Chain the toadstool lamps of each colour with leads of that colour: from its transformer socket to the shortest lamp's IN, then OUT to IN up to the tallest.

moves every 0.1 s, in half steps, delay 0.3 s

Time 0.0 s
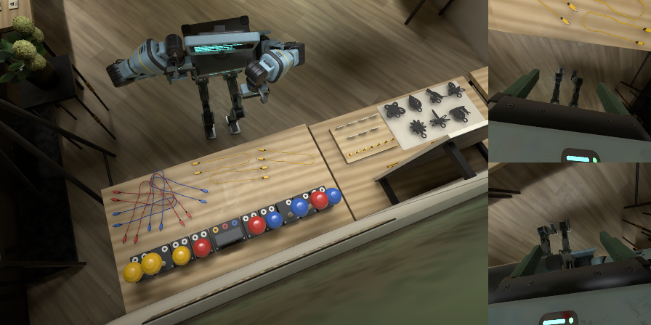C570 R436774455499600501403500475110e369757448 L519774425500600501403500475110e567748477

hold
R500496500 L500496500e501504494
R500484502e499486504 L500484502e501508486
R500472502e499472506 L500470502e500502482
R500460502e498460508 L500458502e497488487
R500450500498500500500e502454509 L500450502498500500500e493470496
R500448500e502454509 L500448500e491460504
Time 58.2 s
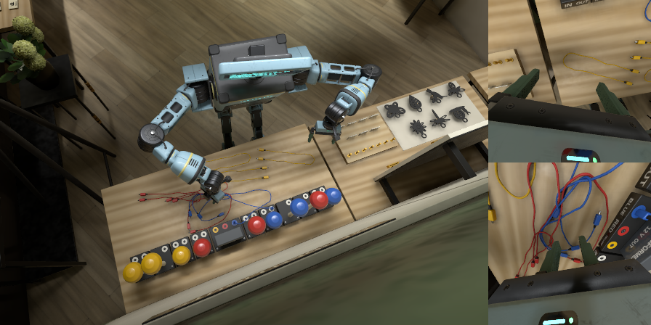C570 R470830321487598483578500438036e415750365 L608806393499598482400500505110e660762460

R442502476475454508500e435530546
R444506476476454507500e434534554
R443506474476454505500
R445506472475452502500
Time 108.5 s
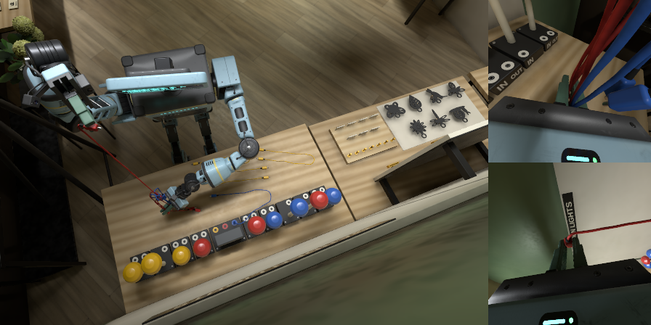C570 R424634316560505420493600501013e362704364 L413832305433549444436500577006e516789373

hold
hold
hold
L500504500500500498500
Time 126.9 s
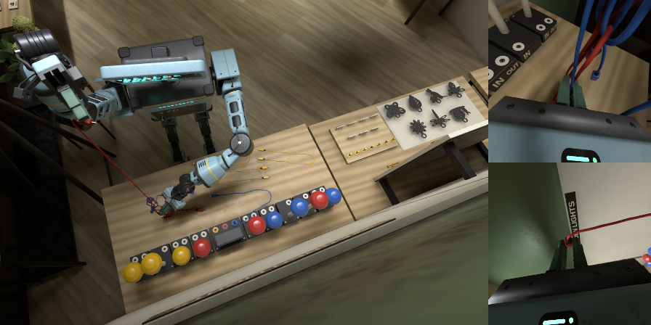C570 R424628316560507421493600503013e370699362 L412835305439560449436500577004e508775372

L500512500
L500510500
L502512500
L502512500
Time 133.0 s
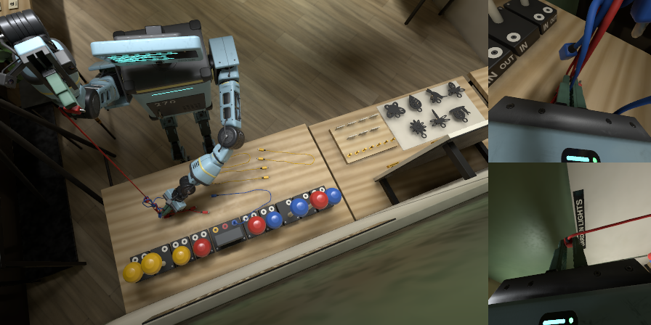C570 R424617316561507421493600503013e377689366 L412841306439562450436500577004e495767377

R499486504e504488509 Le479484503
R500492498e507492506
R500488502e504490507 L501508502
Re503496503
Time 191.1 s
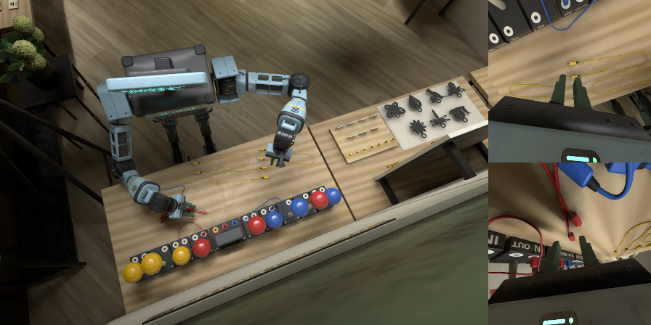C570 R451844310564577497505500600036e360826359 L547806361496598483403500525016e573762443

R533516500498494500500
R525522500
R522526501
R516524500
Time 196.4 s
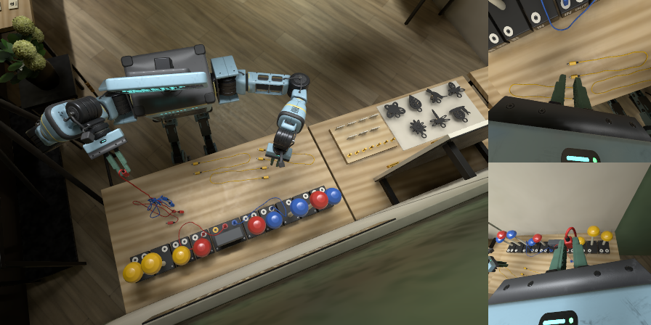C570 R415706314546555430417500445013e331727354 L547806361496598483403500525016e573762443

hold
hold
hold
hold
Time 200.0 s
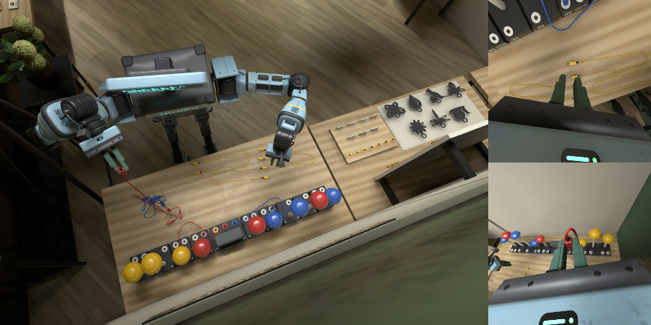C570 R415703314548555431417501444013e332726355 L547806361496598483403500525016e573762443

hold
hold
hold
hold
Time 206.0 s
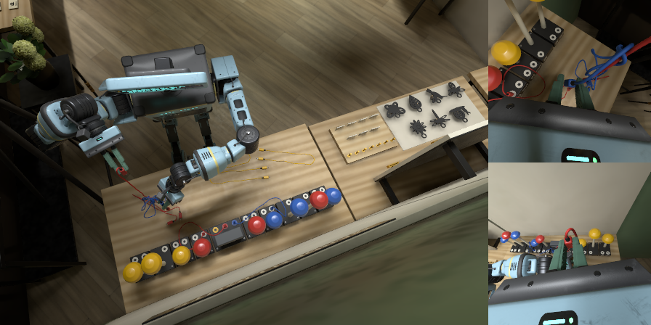C570 R415703314548555431417501444013e332726355 L421797307453579460435500576015e513757370

hold
hold
hold
hold
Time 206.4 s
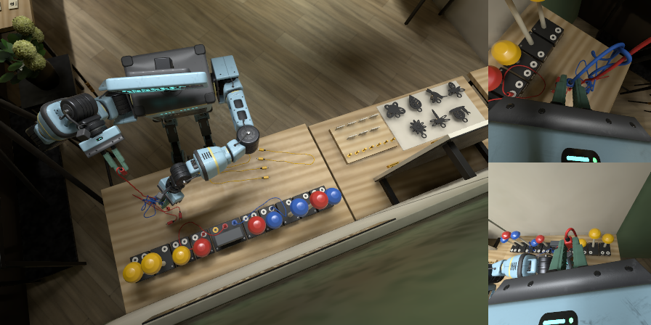C570 R415703314548555431417501444013e332726355 L421797307453579460435500576013e513757370

hold
L504484501498500501500
L506466499497500503500
L515438497497500503500
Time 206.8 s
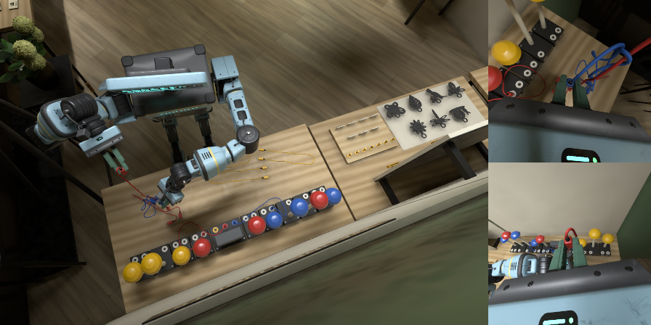C570 R415703314548555431417501444013e332726355 L421797307453579460435500576013e513757370

L523416497497500503500
L530400497497500505500e521460515
L533396498496500507500e523460516
L535406498495500505500e521464517
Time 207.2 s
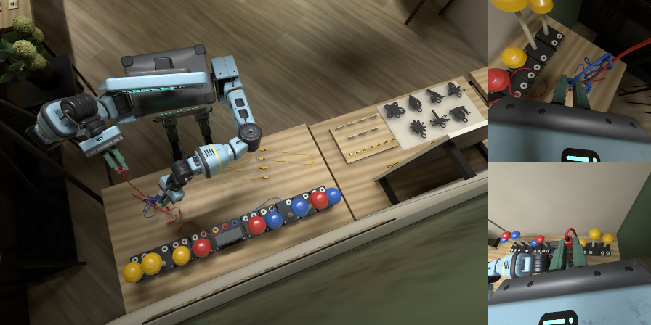C570 R415703313548555431418501443013e332726355 L423787307451577458435500576013e515754371

L531424499495500505500e517472514
L523446499
L513464499
L506484499500500502500
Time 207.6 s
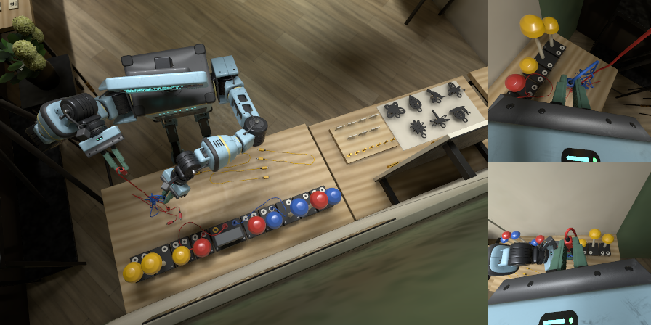C570 R415703314548555431417501444013e332725355 L431766306448573456435500576013e519746374

hold
hold
hold
hold
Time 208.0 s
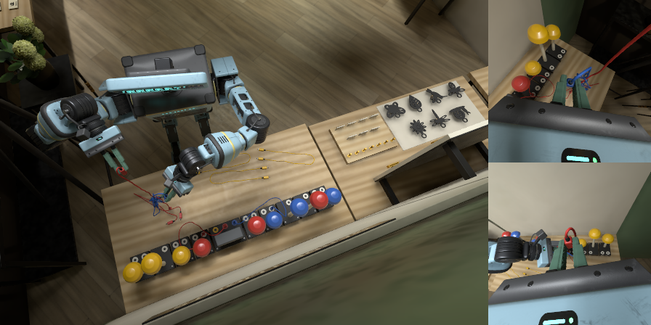C570 R415703314548554431417501443013e332726355 L433759306447572455435500576013e521743376

hold
hold
hold
hold
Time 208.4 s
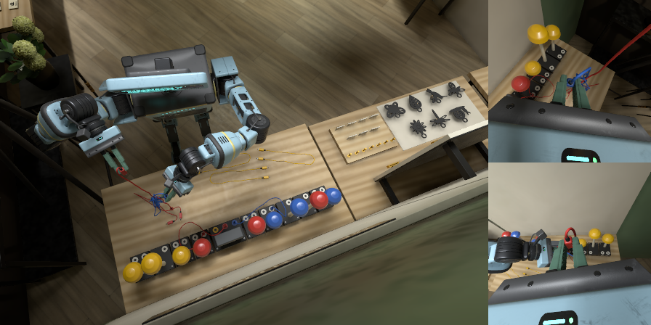C570 R415703314548554431417501444013e332726355 L433759306447572455435500576013e521743376

hold
hold
hold
hold
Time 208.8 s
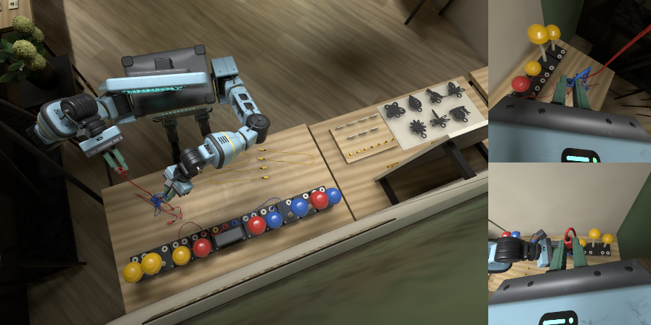C570 R415703314548555431417501444013e332726355 L433759306447572455435500576013e521743376

hold
hold
hold
hold
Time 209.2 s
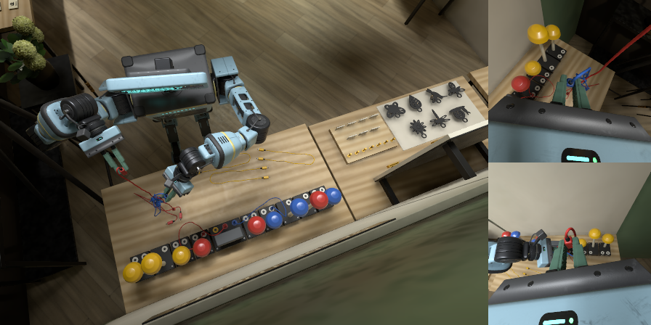C570 R415703314548555431417501444013e332726355 L433759306447572455435500576013e521743376

hold
hold
hold
hold
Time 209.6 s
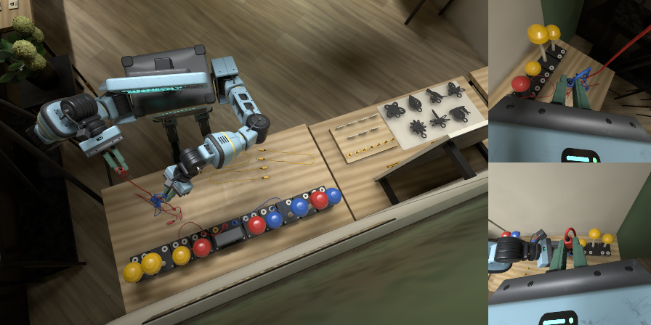C570 R415703314548555431417501444013e332726355 L433759306447572455435500576013e521743376

L509486504
L520466511498498500500
L539438524497494503500
L556416534497488505500e544458539
L568404541495484505500
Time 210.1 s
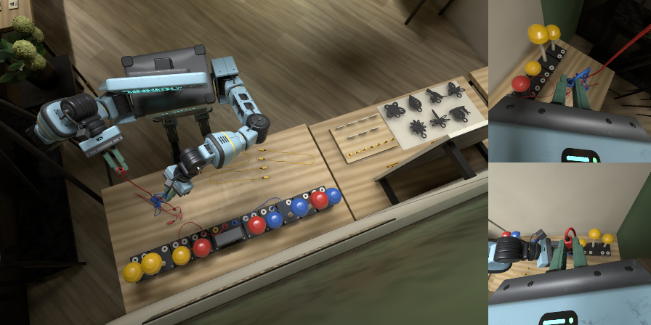C570 R415703313548555431417501444013e332726355 L434758306447572455435500576013e522743376

L575402547494484507500
L579402548494482507500
L579406546492482506500
L581406548492482506500e543468560
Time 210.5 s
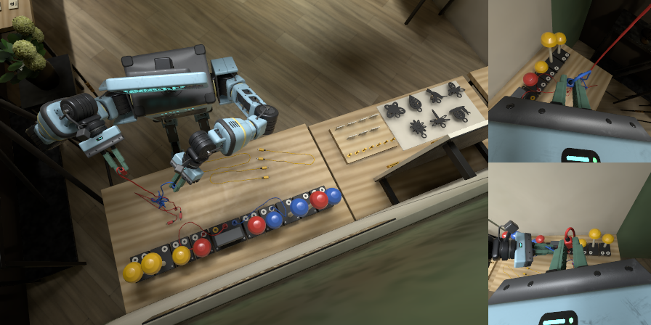C570 R415703314548554431418501443013e332726355 L445741313449569448429500570013e530735384

L582410551493482504500e539468561
L583414549493482504500e533474557
L581418548492482506500e528478554
L571430540493482504500e524484547
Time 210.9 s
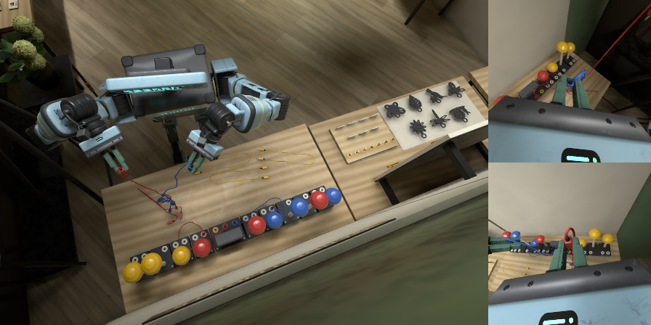C570 R415703313548555431418501443013e332726355 L463720324453563438420500560013e541728396

L554444532493484504500e516492528
L536462521495490503500e509500513
L524482512498494501500e505504503
L511492505498496500500e502502500
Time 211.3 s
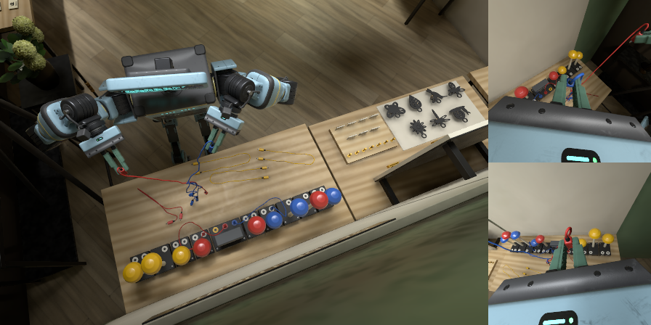C570 R415703314548554431418500443013e332726355 L481702334460557428412500548013e547723408

hold
hold
hold
hold
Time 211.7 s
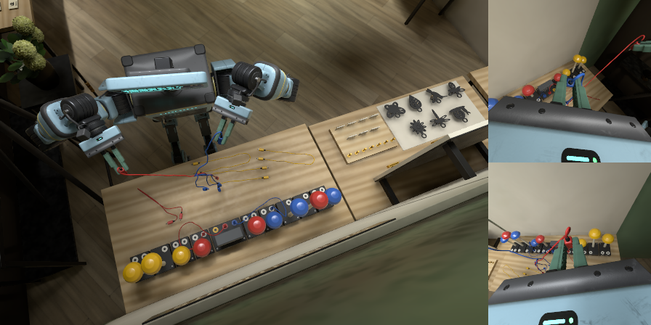C570 R415703313548555431418501443013e332726355 L486696337464555424410500543013e549723410

hold
hold
hold
hold
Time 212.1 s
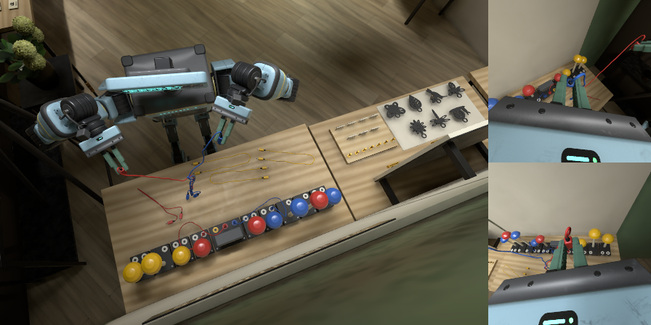C570 R415703314548554431417501443013e332725355 L486696337464555424410500543013e549723410

hold
hold
hold
hold
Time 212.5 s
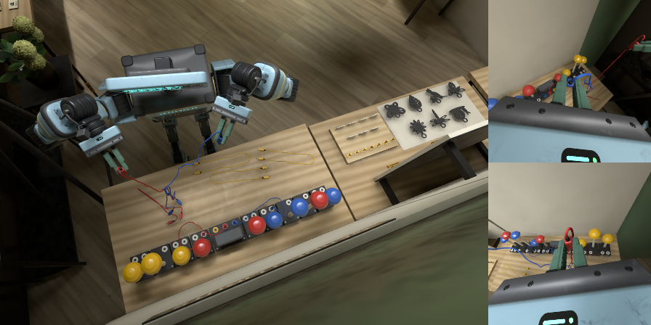C570 R415703314548555431417501444013e332725355 L486696337464555424410500543013e549723410

hold
hold
hold
hold
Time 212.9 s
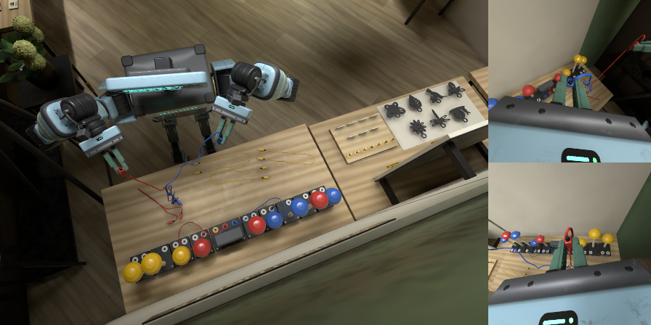C570 R415703314548555431417501443013e332725355 L486696337464555424410500543013e549723410

hold
hold
hold
hold
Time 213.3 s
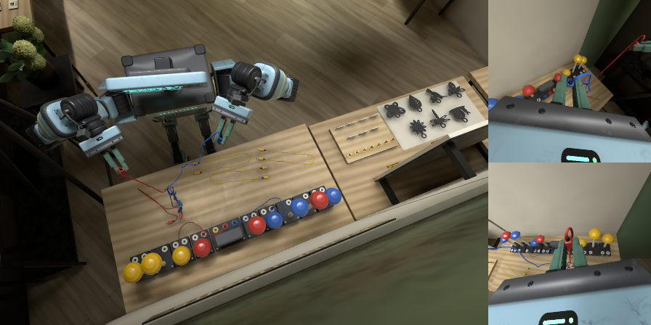C570 R415703314548555431417501443013e332725355 L486696337464555424410500543013e549723410

hold
hold
hold
hold
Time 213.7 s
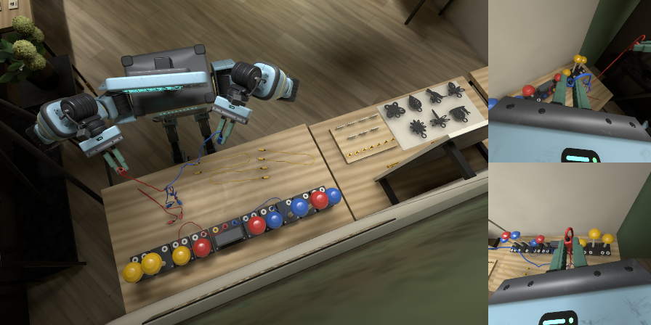C570 R415703314548555431417501443013e332725355 L486696337464555424410500543013e549723410

hold
hold
hold
hold
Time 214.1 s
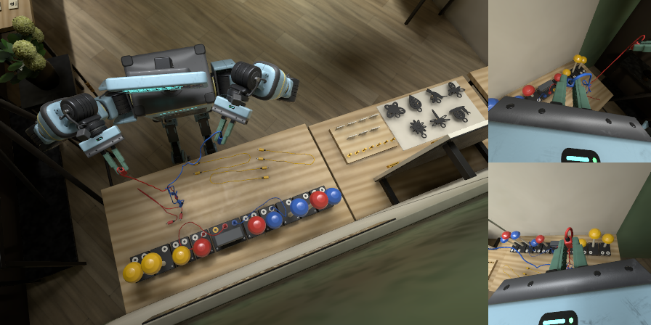C570 R415703314548555431417501443013e332725355 L486696337464555424410500543013e549723410

hold
hold
hold
hold
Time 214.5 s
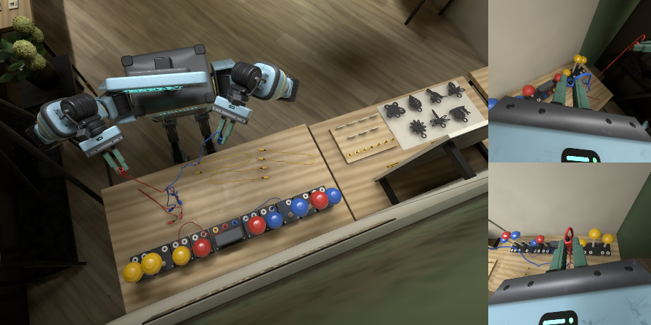C570 R415703314548555431417501443013e332725355 L486696337464555424410500543013e549723410

hold
hold
hold
hold
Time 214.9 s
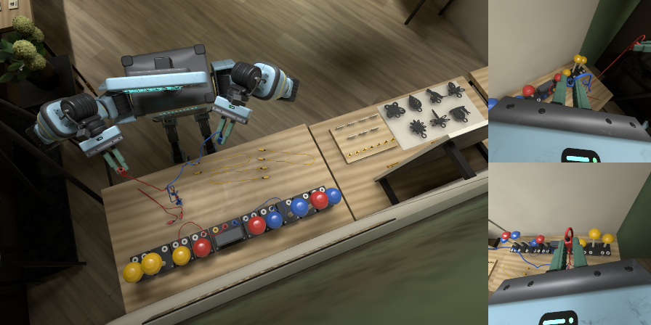C570 R415703314548555431417501443013e332725355 L486696337464555424410500543013e549723410

hold
hold
hold
hold
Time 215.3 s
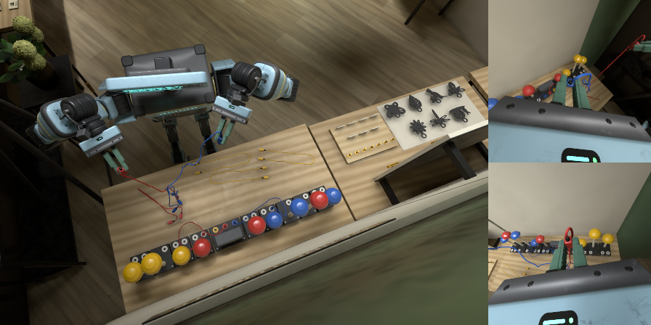C570 R415703314548555431417501443013e332725355 L486696337464555424410500543013e549723410

hold
hold
hold
hold
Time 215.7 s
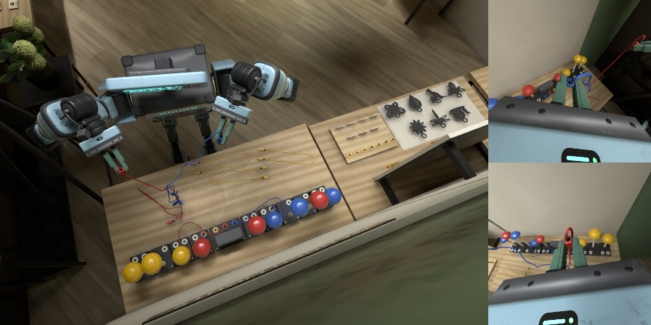C570 R415703314548555431417501443013e332725355 L486696337464555424410500543013e549723410

hold
hold
hold
hold
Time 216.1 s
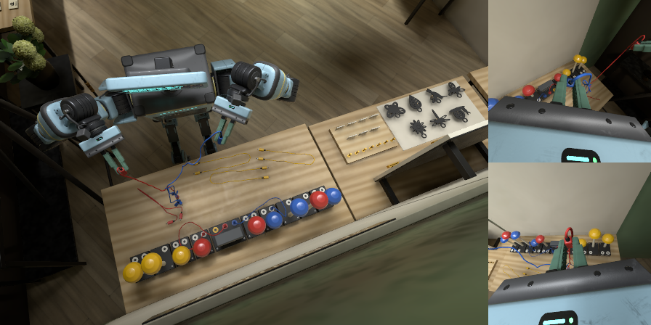C570 R415703314548555431417501443013e332725355 L486696337464555424410500543013e549723410

hold
hold
hold
hold
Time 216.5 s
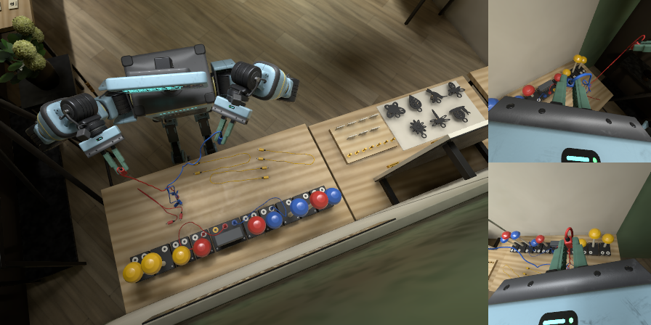C570 R415703314548555431417501443013e332725355 L486696337464555424410500543013e549723410

hold
hold
hold
hold
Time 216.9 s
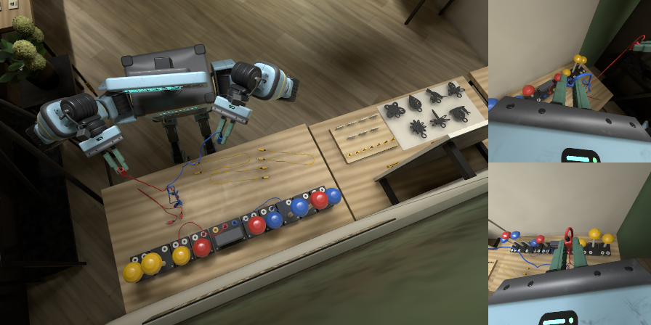C570 R415703314548555431417501443013e332725355 L486696337464555424410500543013e549723410

R485504494 L517502508500498500500
R464510487501500502500 L537508519502494500500
R432520475503500503500 L568516535504488499500
R408528465507502504500 L595522550505484497500
R406530465509502506500 L610526557507480498500e548530567
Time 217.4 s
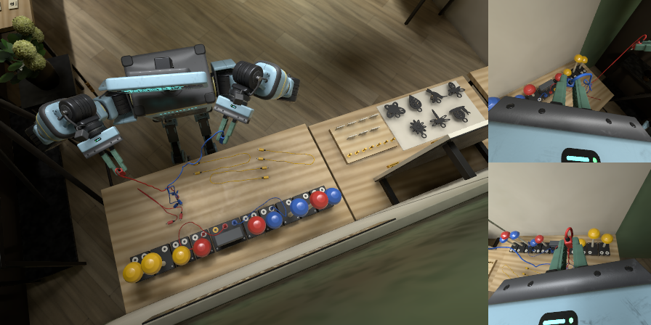C570 R412703313547555431417500444013e331726355 L489697338465555424409500542013e549724410

R415526469509500506500 L614528558509478498500e543528570
R437518479507500504500 L602524553509478498500
R460510486503502503500 L578518542509482498500
R480508491501502502500 L555514528507486498500
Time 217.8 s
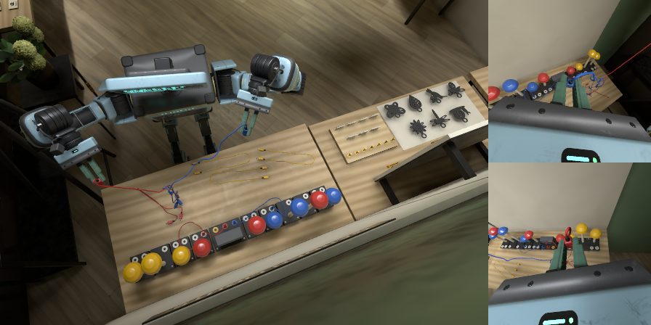C570 R394709305545560434417500444013e321734357 L510702349476558422404500530013e559729421

R493504496 L535510517502492499500
L519506509
R500500500 L507502504500498500500
hold
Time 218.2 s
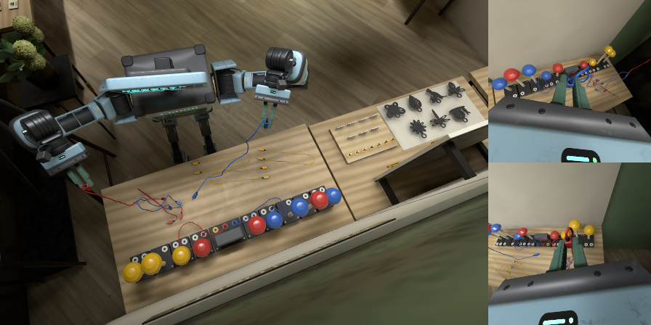C570 R386712303544562435417500444013e317737359 L525706357486562423402500518013e564734431

hold
hold
hold
hold
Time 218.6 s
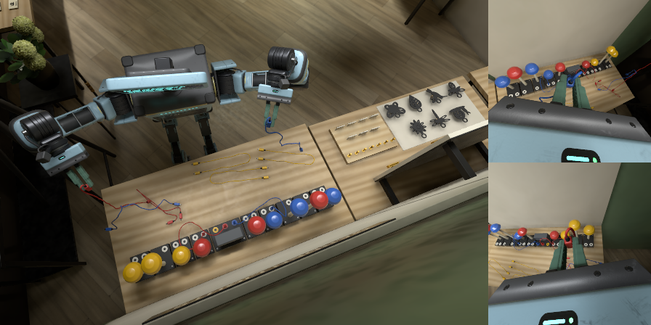C570 R386712302544562435417500444013e317737359 L527706358487562423401500517013e565735433

hold
hold
hold
hold
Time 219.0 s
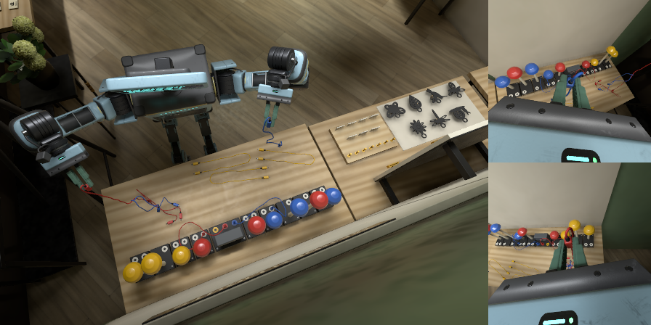C570 R386712302544562435417500444013e317737359 L527706358487562423401500517013e565735433

hold
hold
hold
hold
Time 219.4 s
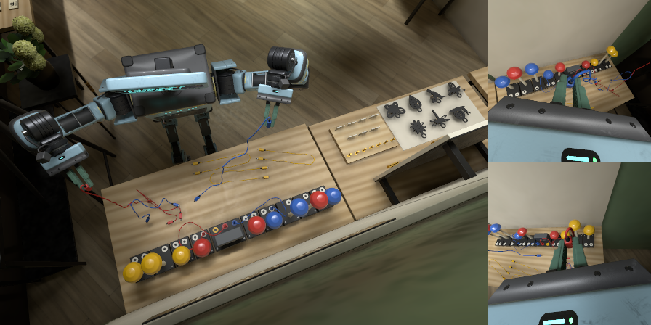C570 R386712302544562435417500444013e317737359 L527706358487562423401500517013e565735433

hold
hold
hold
hold
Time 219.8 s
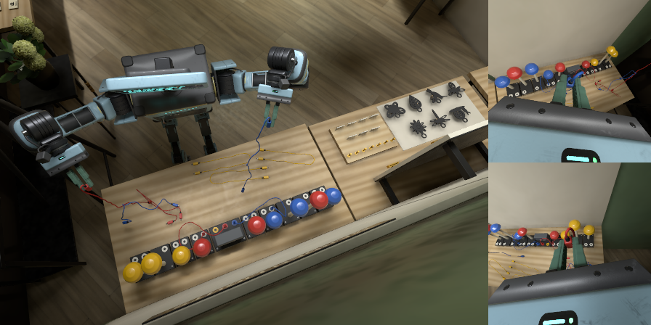C570 R386712302544562435417500444013e317737359 L527706358487562423401500517013e565735433

hold
hold
hold
hold
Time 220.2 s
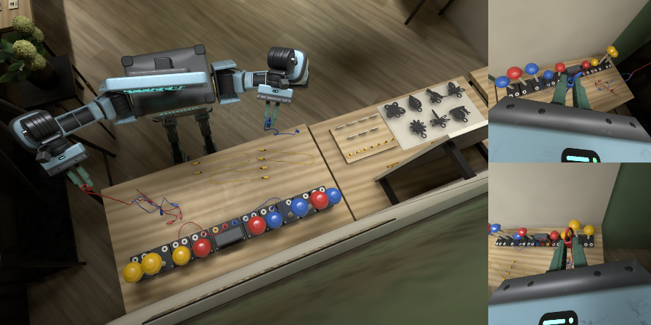C570 R386712302544562435417500444013e317737359 L527706358487562423401500517013e565735433

hold
hold
hold
hold
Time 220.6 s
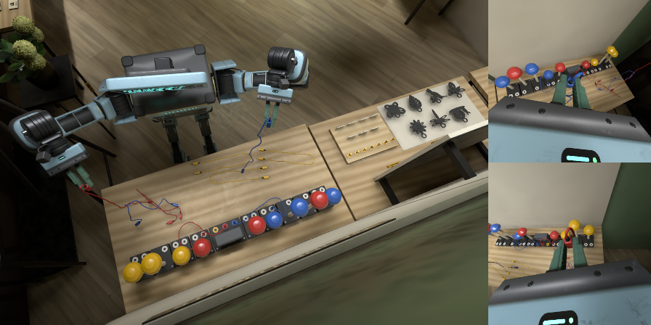C570 R386712302544562435417500444013e317737359 L527706358487562423401500517013e565735433

hold
hold
hold
hold
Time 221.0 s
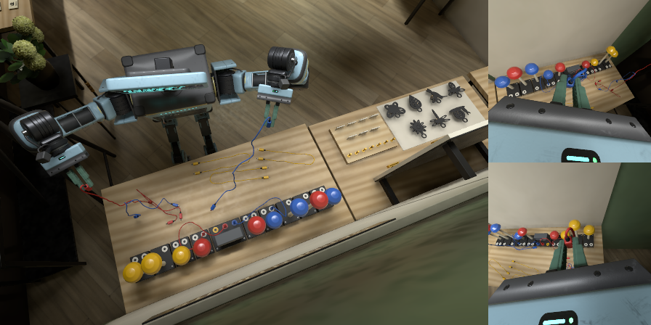C570 R386712302544562435417500444013e317737359 L527706358487562423401500517013e565735433

hold
hold
hold
hold
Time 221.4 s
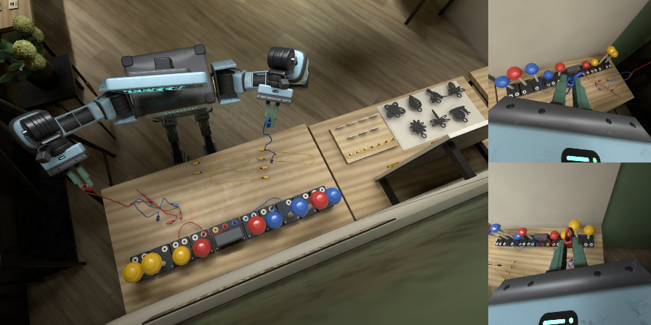C570 R386712302544562435417500444013e317737359 L527706358487562423401500517013e565735433

hold
hold
hold
hold
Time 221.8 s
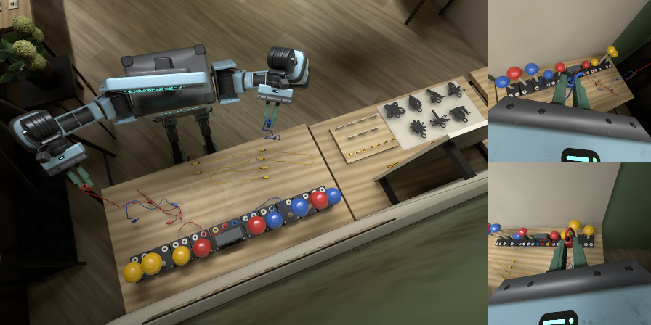C570 R386712302544562435417500444013e317737359 L527706358487562423401500517013e565735433

hold
hold
hold
hold
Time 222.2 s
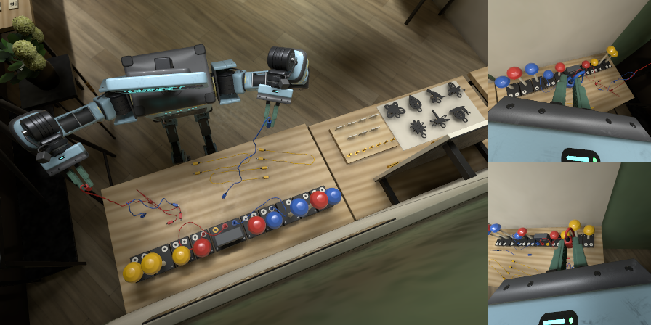C570 R386712302544562435417500444013e317737359 L527706358487562423401500517013e565735433

hold
hold
hold
hold
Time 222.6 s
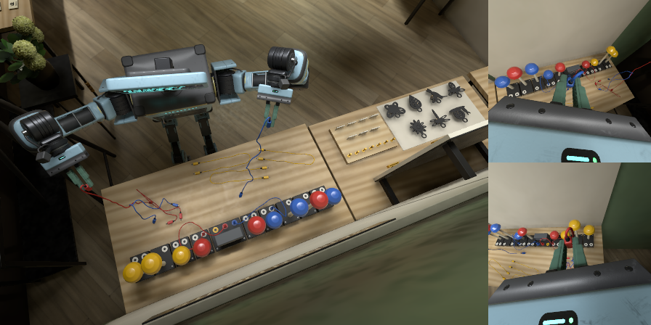C570 R386712302544562435417500444013e317737359 L527706358487562423401500517013e565735433

hold
hold
hold
hold
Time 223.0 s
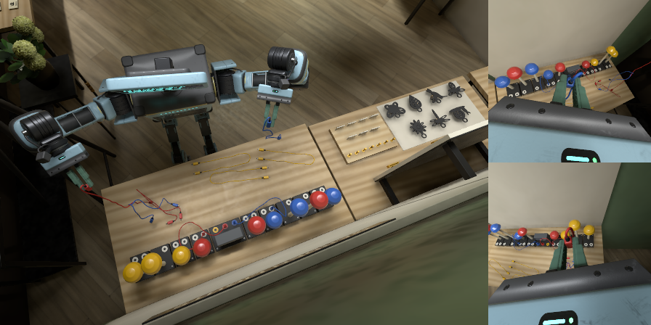C570 R386712302544562435417500444013e317737359 L527706358487562423401500517013e565735433

hold
hold
hold
hold
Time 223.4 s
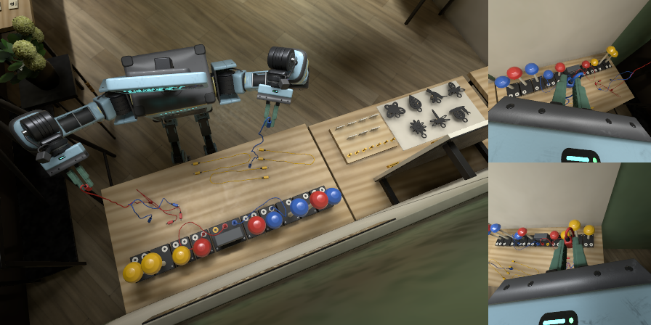C570 R386712302544562435417500444013e317737359 L527706358487562423401500517013e565735433

hold
hold
hold
hold
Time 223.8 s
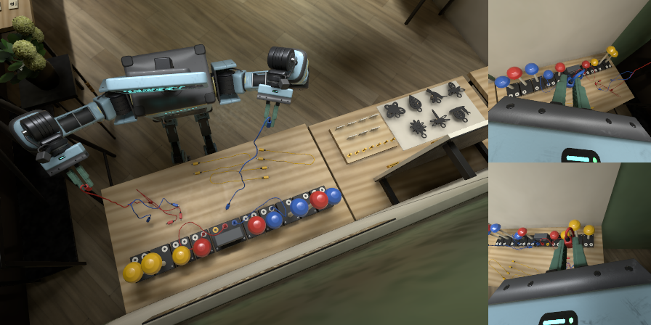C570 R386712302544562435417500444013e317737359 L527706358487562423401500517013e565735433

hold
hold
hold
hold
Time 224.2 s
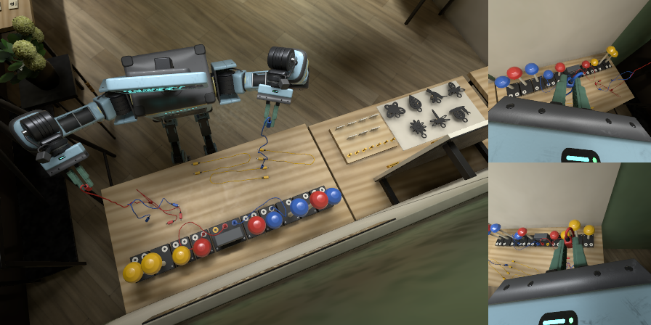C570 R386712302544562435417500444013e317737359 L527706358487562423401500517013e565735433

hold
hold
hold
hold
